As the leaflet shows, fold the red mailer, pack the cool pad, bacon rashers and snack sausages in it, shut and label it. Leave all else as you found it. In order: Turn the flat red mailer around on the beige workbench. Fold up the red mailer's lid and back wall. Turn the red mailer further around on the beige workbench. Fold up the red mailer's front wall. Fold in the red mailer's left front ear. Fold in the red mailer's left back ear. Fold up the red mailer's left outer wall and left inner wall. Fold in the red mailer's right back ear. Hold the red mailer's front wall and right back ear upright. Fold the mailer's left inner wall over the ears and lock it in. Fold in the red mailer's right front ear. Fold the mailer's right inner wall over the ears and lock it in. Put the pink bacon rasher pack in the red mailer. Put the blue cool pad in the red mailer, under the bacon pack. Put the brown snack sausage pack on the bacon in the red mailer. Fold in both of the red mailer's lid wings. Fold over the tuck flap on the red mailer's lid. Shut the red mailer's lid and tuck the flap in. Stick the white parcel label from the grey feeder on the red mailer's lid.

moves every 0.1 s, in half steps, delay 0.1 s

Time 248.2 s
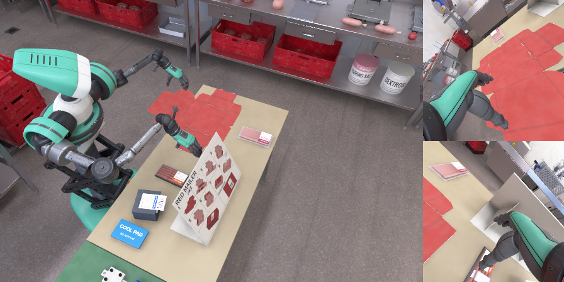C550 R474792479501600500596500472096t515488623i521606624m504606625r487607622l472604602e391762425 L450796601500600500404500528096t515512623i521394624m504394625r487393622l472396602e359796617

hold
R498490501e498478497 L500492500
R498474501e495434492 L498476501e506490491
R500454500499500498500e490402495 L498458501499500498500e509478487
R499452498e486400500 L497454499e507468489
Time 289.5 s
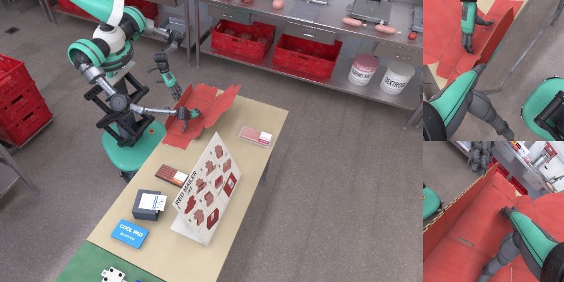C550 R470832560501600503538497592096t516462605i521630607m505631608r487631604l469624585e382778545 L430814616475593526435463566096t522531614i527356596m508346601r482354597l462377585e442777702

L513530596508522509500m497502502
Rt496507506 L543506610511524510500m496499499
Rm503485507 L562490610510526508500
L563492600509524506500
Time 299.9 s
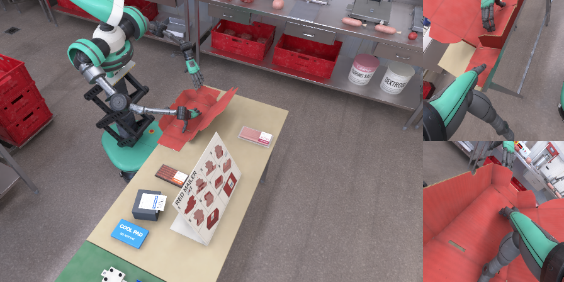C550 R469832560501600502537497593096t515463605i521630607m504633607r487631604l469624585e382778545 L464826656497600508449492586096t522531614i527356596m504346601r482355598l462377585e403781742

Rm500485508 L425532542490466495500e329542499
L444526535493472497500e365526492
Ri500500499m500484508 L474514519499486498500
R497532499
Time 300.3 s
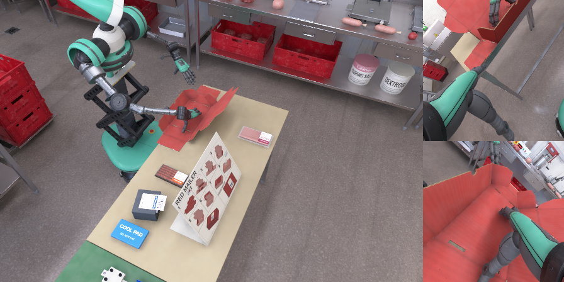C550 R469832560501600502537497593096t515463605i521629607m503633607r487631604l469624585e382778545 L451830663501600499432501574096t522531614i527356596m504346601r482355598l462377585e377786742

Rm501483508
hold
R494532499m500483508
R493532500m500482508 L500504500
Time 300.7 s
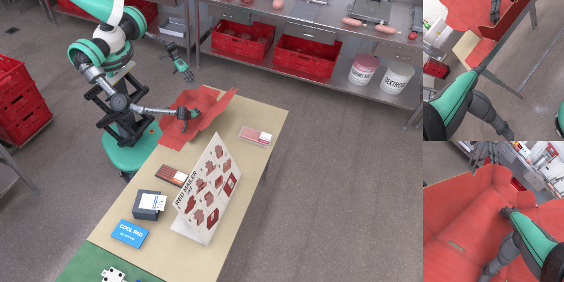C550 R469832560501600503537497593096t515463605i521629606m504632607r487631604l469624585e382778545 L451831663501600500432501574096t522531614i527355596m504346601r482355598l462377585e377786742

R480532506 L487502506
R465532512m501481508 L474502511
R455532519 L466502514
R452532521t506510508m504483508 L466502514
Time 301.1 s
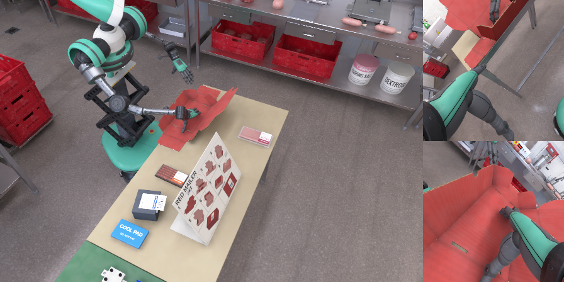C550 R467832561502600503537497593096t508464605i521629606m500629608r487631605l469624585e376781542 L447831665501600500432500573096t522531614i527355596m504346601r482355598l462377585e371783743

R457534518t509509508m505484508 L476500510
R465534512t510509508m505485508 L485502507
Rt512509508i500500501m506485508
Rt513509508
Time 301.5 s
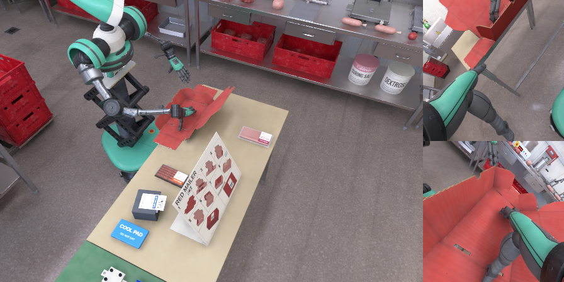C550 R461832564502600503537496593096t508463605i521629606m500629608r487631605l469624585e371784540 L442831667501600500432500573096t522531614i527355596m504346601r482355598l462377585e366781744

R488534503t514509508m507486508
Rt514509508
Rt514509507m507486507
Rt513509507m507487507 L502500499
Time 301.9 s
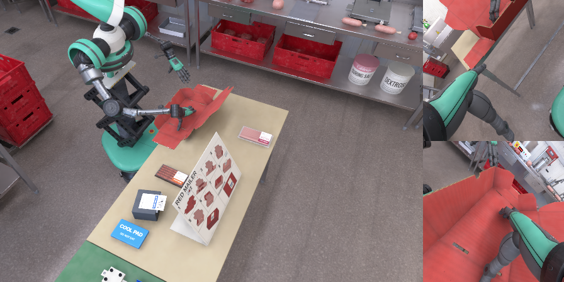C550 R461832564502600503537496593096t512463605i521630607m502629609r487631605l469624585e371784540 L442831667500600500432500574096t522531614i527355596m504346601r482355598l462377585e366781744

hold
Rt512509507m507488506
L500500500
hold
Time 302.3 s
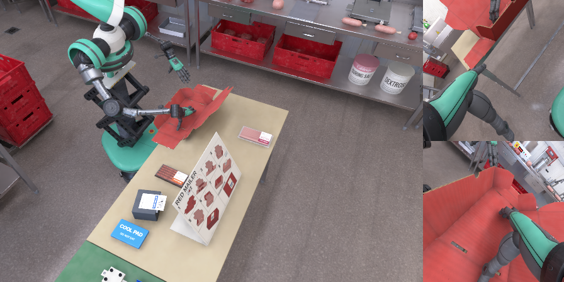C550 R461832564502600503537496593096t516463605i521630607m505628609r487631605l469624585e371784540 L442831667500600500432500574096t522531614i527355596m504346601r482355598l462377585e366781744

Rt509510507m505489506
hold
Rm505490505 L511524491495498496500
Rt508509506 L526562481488496489500
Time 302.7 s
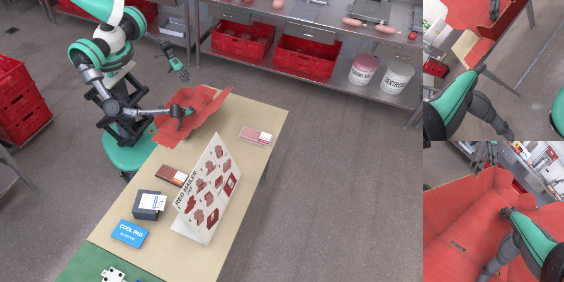C550 R461832564502600503537496593096t516463605i521630607m505629609r487631605l469624585e372784540 L443833667501600499432502573096t522531614i527355596m504346601r482355598l462377585e366782743

Rt508509506m505490505 L539586471483492485500
Rm505491505 L544586461482488483500
Rt507509505 L556560446485486483500
Rm504491505 L570526435491484489500
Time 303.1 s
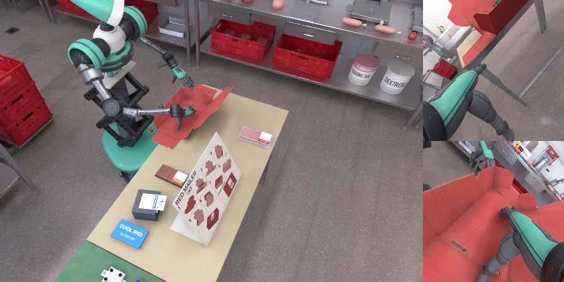C550 R461832564502600503537497593096t516464606i521630607m505629609r487631605l469624585e372784540 L452848659513598488428517567096t522531614i527355596m504346601r482355598l462377585e365792734

L560502446494486494500
Rt506508505m504491505 L532496473498492497500
Rt506507505
Rt505507505m504492505 L502500499
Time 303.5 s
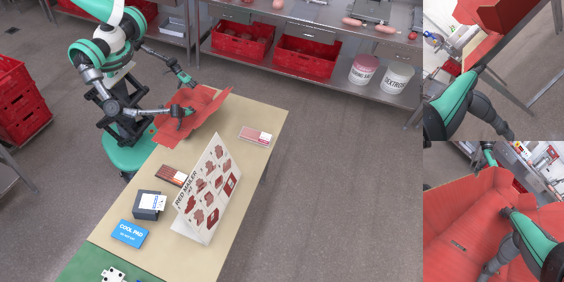C550 R461832564502600503537497593096t516464606i521630607m505630608r487631605l469624585e372784540 L460848652516598487424521562096t522531614i527355596m504346601r482355598l462377585e369800725

Rt505507504m504492505
L499484494501502502500
Rt505506504 L495454489503506505500
L501430490508516509500e545494519
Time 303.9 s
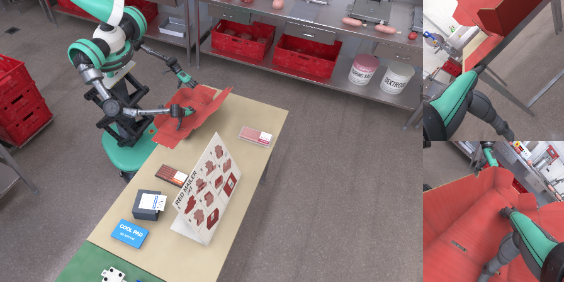C550 R461832564502600503537497593096t515464606i521630607m504630608r487631605l469624585e371784540 L459844651515598487425520563096t522531614i527355596m504347602r482355598l462377585e370800726

L514422500512528511500m500500501e582484536
Rt505506504m504493505 L531418500513542513500m501499499e619470543
Rt505505504 L544416491516552514500i500498497m500499499e646462533
L553420479514558510500i500495493m500500499e651462507
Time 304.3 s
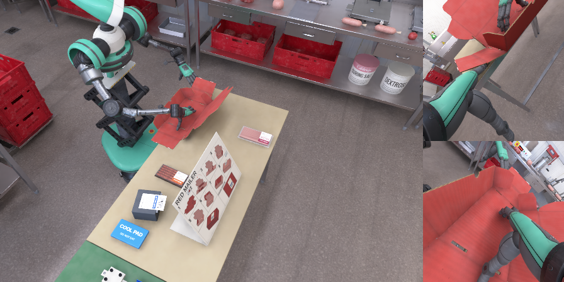C550 R461832564502600503537497593096t515464606i521630607m504630608r487631605l469624585e371784540 L463828651504600495444507582096t522531614i527357597m505348604r482355598l462377585e391795733

Rt504505503m504493504 L554428466511558507500m500496495
L548438453508556505500
Rm504494504 L544448442508554505500i502495493
L532462435508550502500i503496493
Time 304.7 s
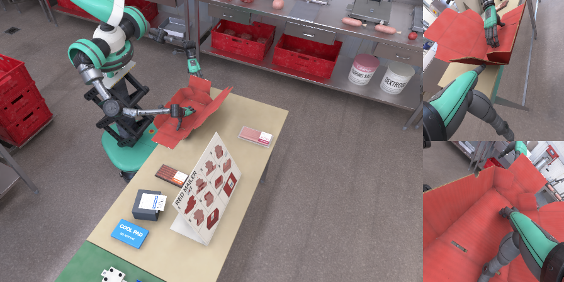C550 R461832564502600503537497593096t515463605i521630607m504629608r487631605l469624585e371784540 L472816643500600503481497598096t522531614i526354594m505345601r482355598l462377585e418789726

L520470431508542502500i504496493
Rm504495505 L507482436507530500500i504496493
L498492447504518500500i503496493
Rt504504503 L494500464502508499500i501496493
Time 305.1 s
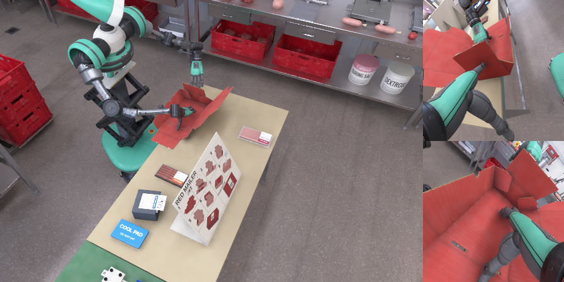C550 R461832564502600503537497593096t515464605i521630607m504630608r487631605l469624585e371784540 L475812631500600508504492600096t522531614i529352591m504346602r482355598l462377585e430788713

Rm503495504 L494502480i499496493m500496494
L498504504498496501500i498499499m501495493
R489534502 L500506531494486501500i498502503m502495493
Rm503496504 L498510553493476500500i499503505m504495493
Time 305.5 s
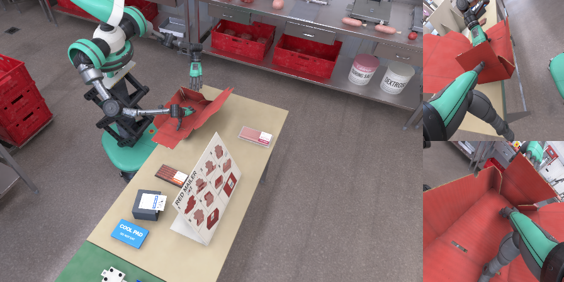C550 R461832564502600503537496593096t514463605i521630607m504629609r487631605l469624585e371784540 L474812631500600506501494600096t522531614i527351589m504345600r482355598l462377585e428788714

L494518563492468498500i499505507m501495494
L489526561492464498500i499506507m499498497e434504568
L484532557494460499500i500502503m498502502
L479540549496458500500i502495494m499505506
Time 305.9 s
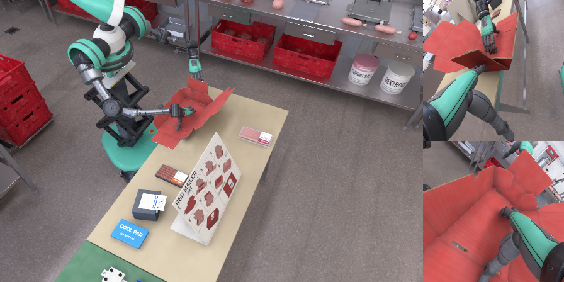C550 R460832564502600503537496593096t514463605i521630607m504630609r487631605l469624585e371784540 L472816642500600500480500598096t522531614i526358599m505342596r482355598l462377585e419789725

Rt505504503m504497503 L473546540494456499500i501495493m500504505
L468552536493460497500i501498497
L465556534496466498500i500499499
L456548535499478498500
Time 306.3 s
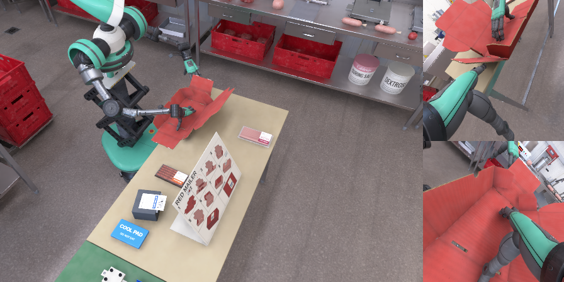C550 R460832564502600503537497593096t514463605i521630607m504630608r487631605l469624585e371784540 L465826652502600495450505586096t522531614i527356597m505347602r482355598l462377585e397790736

Rm504497503 L442532536
L450516529i499500500
Rt505503503 L475506513i500501501
Rm504497503 L497502502i500501501
